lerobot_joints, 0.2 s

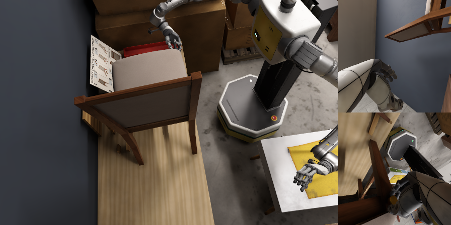R joints 35 60 -23 99 132 -86 160, 567 -211 396, 17 99 1, -68 12 -72, 23, tips 15 30 135, 26 68 136, 7 69 136, -11 43 71. L joints -49 47 22 103 41 45 -19, 309 729 368, 87 48 -13, -37 43 -82, 57, tips 13 -14 134, 25 -87 135, 6 -88 135, -11 -89 131. Torso joints 683. Base. Camera 825 748 1598, -6 -44 -90, -93 34 -10
{"right_j1.pos": 35.2, "right_j2.pos": 60.0, "right_j3.pos": -22.5, "right_j4.pos": 99.1, "right_j5.pos": 131.7, "right_j6.pos": -85.7, "right_j7.pos": 160.2, "right_grip.pos": 22, "right_thumb_x.pos": 15.1, "right_thumb_y.pos": 29.9, "right_thumb_z.pos": 135.1, "right_index_x.pos": 26.1, "right_index_y.pos": 68.2, "right_index_z.pos": 135.8, "right_middle_x.pos": 7.1, "right_middle_y.pos": 69.4, "right_middle_z.pos": 136.0, "right_ring_x.pos": -10.6, "right_ring_y.pos": 43.4, "right_ring_z.pos": 71.4, "left_j1.pos": -48.6, "left_j2.pos": 46.6, "left_j3.pos": 22.1, "left_j4.pos": 102.6, "left_j5.pos": 41.2, "left_j6.pos": 45.4, "left_j7.pos": -19.4, "left_grip.pos": 55, "left_thumb_x.pos": 12.6, "left_thumb_y.pos": -14.3, "left_thumb_z.pos": 134.1, "left_index_x.pos": 24.5, "left_index_y.pos": -87.2, "left_index_z.pos": 135.3, "left_middle_x.pos": 6.4, "left_middle_y.pos": -87.8, "left_middle_z.pos": 135.2, "left_ring_x.pos": -11.3, "left_ring_y.pos": -88.6, "left_ring_z.pos": 131.3, "t1.pos": 682.9, "forward.pos": 0.0, "left.pos": 0.0, "turn_left.pos": 0.0}

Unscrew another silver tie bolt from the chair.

{"right_j1.pos": 35.2, "right_j2.pos": 59.9, "right_j3.pos": -22.6, "right_j4.pos": 99.2, "right_j5.pos": 131.7, "right_j6.pos": -85.6, "right_j7.pos": 160.3, "right_grip.pos": 4, "right_thumb_x.pos": 18.7, "right_thumb_y.pos": 61.9, "right_thumb_z.pos": 121.6, "right_index_x.pos": 23.0, "right_index_y.pos": 53.0, "right_index_z.pos": 129.8, "right_middle_x.pos": 6.0, "right_middle_y.pos": 53.2, "right_middle_z.pos": 128.0, "right_ring_x.pos": -10.6, "right_ring_y.pos": 43.4, "right_ring_z.pos": 68.9, "left_j1.pos": -48.6, "left_j2.pos": 46.6, "left_j3.pos": 22.1, "left_j4.pos": 102.6, "left_j5.pos": 41.2, "left_j6.pos": 45.4, "left_j7.pos": -19.4, "left_grip.pos": 54, "left_thumb_x.pos": 12.8, "left_thumb_y.pos": -14.3, "left_thumb_z.pos": 134.1, "left_index_x.pos": 24.6, "left_index_y.pos": -87.6, "left_index_z.pos": 135.5, "left_middle_x.pos": 6.4, "left_middle_y.pos": -87.4, "left_middle_z.pos": 135.3, "left_ring_x.pos": -11.3, "left_ring_y.pos": -88.4, "left_ring_z.pos": 131.3, "t1.pos": 682.9, "forward.pos": -0.1, "left.pos": 0.0, "turn_left.pos": 0.0}
